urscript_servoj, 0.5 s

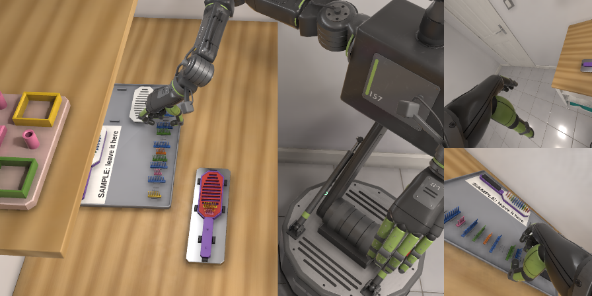R joints 74 86 -87 115 45 -74 88, 423 -476 38, 1 0 -100, 67 -74 1, 26, tips 16 18 106, 16 75 108, 6 43 74, -10 40 66, -21 39 60. L joints 117 49 -76 105 85 -98 56, 464 199 352, 0 0 -100, -100 0 0, 96, tips 15 12 123, 21 -106 124, 4 -106 125, -13 -107 122, -28 -104 102. Torso joints 343. Base. Camera 938 278 1087, -43 -44 -79, -70 71 -1
servoj([1.2939, 1.4978, -1.5130, 2.0148, 0.7908, -1.2946, 1.5278]) # right
rq_move(186) # right
set_thumb([0.016, 0.018, 0.106]) # right
set_index([0.016, 0.075, 0.108]) # right
set_middle([0.006, 0.043, 0.074]) # right
set_ring([-0.010, 0.040, 0.066]) # right
set_little([-0.021, 0.039, 0.060]) # right
servoj([2.0402, 0.8473, -1.3233, 1.8385, 1.4894, -1.7121, 0.9721]) # left
rq_move(0) # left
set_thumb([0.015, 0.012, 0.123]) # left
set_index([0.021, -0.106, 0.124]) # left
set_middle([0.004, -0.106, 0.125]) # left
set_ring([-0.013, -0.107, 0.122]) # left
set_little([-0.028, -0.104, 0.102]) # left
set_torso([0.343])
set_base([0.000, 0.000, 0.0000])

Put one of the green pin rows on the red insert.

servoj([1.2884, 1.4933, -1.5161, 2.0180, 0.7821, -1.2958, 1.5407]) # right
rq_move(185) # right
set_thumb([0.016, 0.019, 0.106]) # right
set_ring([-0.010, 0.040, 0.065]) # right
set_base([0.000, 0.000, 0.0001])
